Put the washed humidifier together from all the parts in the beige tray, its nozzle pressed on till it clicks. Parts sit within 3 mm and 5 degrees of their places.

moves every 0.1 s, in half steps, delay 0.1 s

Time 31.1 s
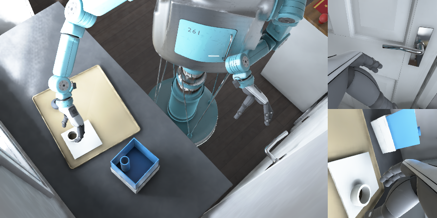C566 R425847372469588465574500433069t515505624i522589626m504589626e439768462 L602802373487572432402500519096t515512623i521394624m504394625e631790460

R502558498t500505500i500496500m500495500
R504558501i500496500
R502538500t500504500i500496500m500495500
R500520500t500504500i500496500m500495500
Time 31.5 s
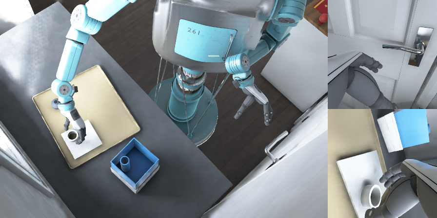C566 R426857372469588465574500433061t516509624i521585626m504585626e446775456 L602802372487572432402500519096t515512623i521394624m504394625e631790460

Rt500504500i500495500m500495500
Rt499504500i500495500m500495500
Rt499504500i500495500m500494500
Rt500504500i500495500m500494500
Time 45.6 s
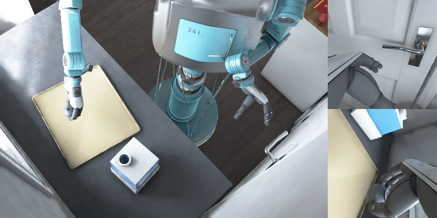C566 R429831386458588479544500410039t515520624i522574625m504574625e430752478 L602802373487572432402500519096t515512623i521394624m504394625e631790460

R572456436500464498500e484488447
R572456438500464498500e490494444
R572456436500466500500e496502443
R574458436498466500500t504534489
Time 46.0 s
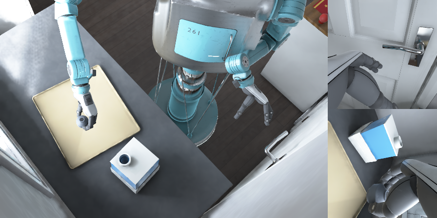C566 R444821372465589470566501425039t515520624i522574625m504574625e428751466 L602802372487572432402500519096t515512623i521394624m504394625e631790460

R573458434498464498500
R573458434500464498500
R573456434500464500500
R573458434500464500500
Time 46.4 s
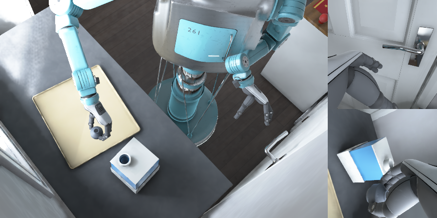C566 R460813358474589462583500444039t516519624i522574625m504573625e431755452 L602802373487572432402500519096t515512623i521394624m504394625e631790460

R573460434500464498500
R573468434500466498500
R570476438498468500500
R556498452498474500500
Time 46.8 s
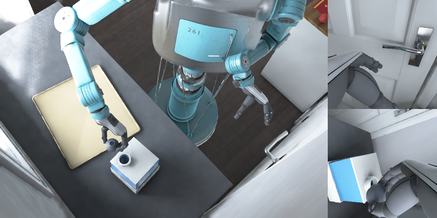C566 R476805343485589456595500468039t516519624i522574625m504573625e438759435 L602802372487572432402500519096t515512623i521394624m504394625e631790460

R535516469500482500500
R516516484500490500500
hold
hold
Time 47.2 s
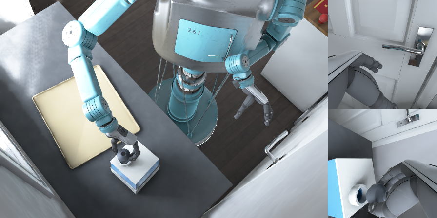C566 R483807337491589455598500479039t516519624i522574625m504573625e442761429 L602802372487572432402500519096t515512623i521394624m504394625e631790460

hold
hold
hold
R498500500
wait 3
R500516498502500500500
R500528498504500501500
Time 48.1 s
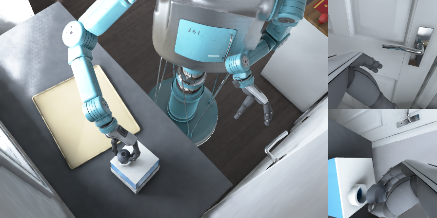C566 R483807337490589454598500479039t516519624i522574625m504573625e443761429 L602802373487572432402500519096t515512623i521394624m504394625e631790460

R500530498504500501500
R500522500
R502518500
R500518500
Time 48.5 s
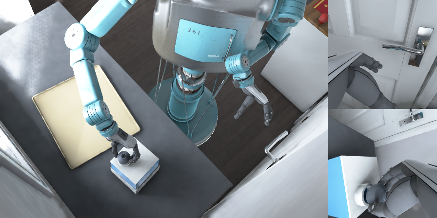C566 R483813337490589456598500479039t516519624i522574625m504573625e444762428 L602802372487572432402500519096t515512623i521394624m504394625e631790460

R500524498
R500526498
R499528496
R497534495
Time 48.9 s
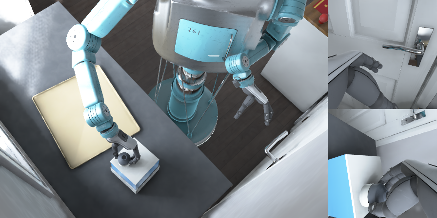C566 R483816337491589456598500479039t515519624i521573625m504573625e446764428 L602802373487572432402500519096t515512623i521394624m504394625e631790460

R497538495
R495540495
hold
R496534497
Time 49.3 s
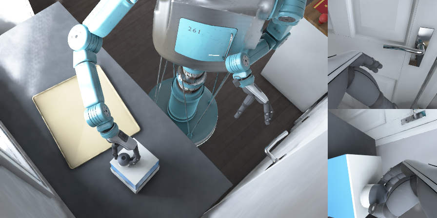C566 R483816336491589455598499478039t514518624i521572625m504572624e446764428 L602802373487572432402500519096t515512623i521394624m504394625e631790460

R496524499
R497514504
R497504504
R499498504
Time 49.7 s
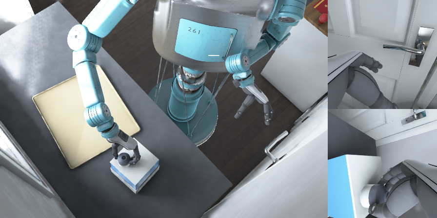C566 R483816337490589456598500479039t514518624i521572625m504572624e445764428 L602802373487572432402500519096t515512623i521394624m504394625e631790460

R499494504
R502492502
hold
hold
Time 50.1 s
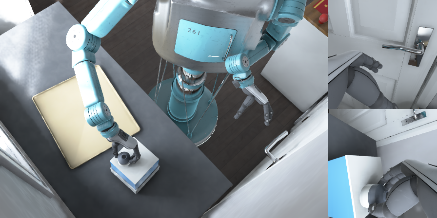C566 R483815337490589456598500479039t515518624i522572625m504572625e445763428 L602802372487572432402500519096t515512623i521394624m504394625e631790460

hold
Rt503536489
R500498500
hold
R500496500
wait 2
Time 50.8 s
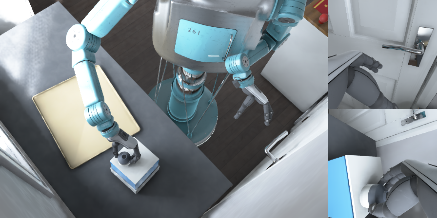C566 R483814337490589456598500479039t515518624i522572625m504572625e445763428 L602802372487572432402500519096t515512623i521394624m504394625e631790460

hold
R502504500t501519496i499489497m500494498
R502506500t500499500i500499500m500499500
R500506500i500501500m500501500
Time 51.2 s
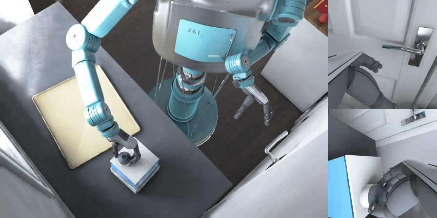C566 R483815337490589456598500479041t515517624i522573625m504573625e445763428 L602802372487572432402500519096t515512623i521394624m504394625e631790460

R500502500t500499500i500501500m500502500
Rt500499500i500502500m500502500
R500498500t500498500i500503500m500503500
R500498500t500493500i500509500m500508500
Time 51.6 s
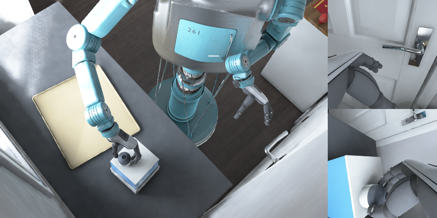C566 R483815337490589456598500479046t515515624i522576625m504575625e445764428 L602802372487572432402500519096t515512623i521394624m504394625e631790460

R500494500t500489500i500514500m500513500
R500480500t500486500i500517500m500517500
R497466504i499511500
R493458523
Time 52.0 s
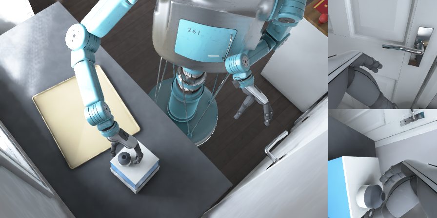C566 R483811337490589456598500479076t515501625i522593625m504592625e444762428 L602802372487572432402500519096t515512623i521394624m504394625e631790460

R485456546
R475460571
R469464586
R470466591
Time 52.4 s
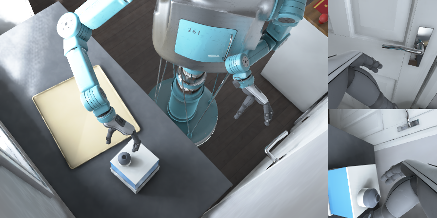C566 R479802351490589456598501479080t515499624i521594625m504594625e434757441 L602802372487572432402500519096t515512623i521394624m504394625e631790460

R471468585
R478474569
R482480552
R490488529
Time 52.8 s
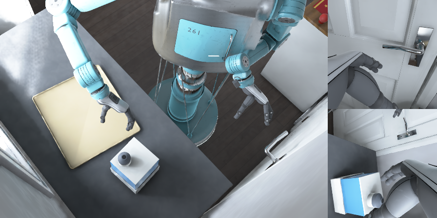C566 R474796366490589456598500479080t515499624i521594625m504594625e426747455 L602802373487572432402500519096t515512623i521394624m504394625e631790460

R497496510
hold
hold
hold
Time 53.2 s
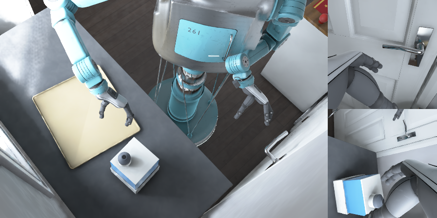C566 R474796368490589456598500479080t515499624i521594625m504594625e426746456 L602802373487572432402500519096t515512623i521394624m504394625e631790460

hold
R498502500
hold
hold
R500502500
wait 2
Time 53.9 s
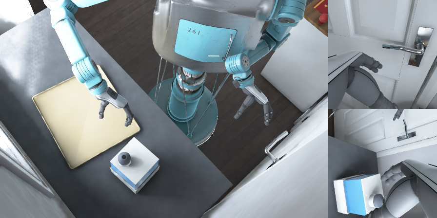C566 R473796368490589456598500479080t515499624i521594625m504594625e426746456 L602802373487572432402500519096t515512623i521394624m504394625e631790460

hold
hold
hold
hold
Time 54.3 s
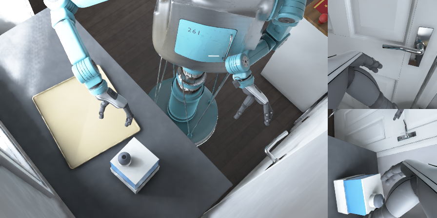C566 R473796368490589456598500479080t515499624i521594625m504594625e426746456 L602802373487572432402500519096t515512623i521394624m504394625e631790460

hold
hold
hold
hold
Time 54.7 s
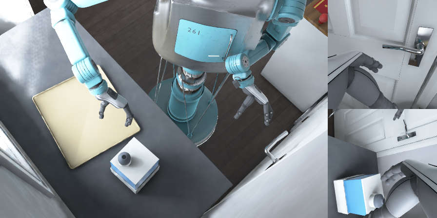C566 R473796368490589456598500479080t515499624i521594625m504594625e426746456 L602802372487572432402500519096t515512623i521394624m504394625e631790460

done
